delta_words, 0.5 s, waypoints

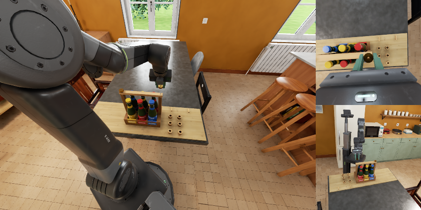R 16 387 502, 3 94 34, 100 0 -9, 29. Base. Head -49 48. Camera 745, 0 74 67, 100 0 0

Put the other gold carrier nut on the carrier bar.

R left 2 down 8 tipaway 0 close 13 B500500500 E501500
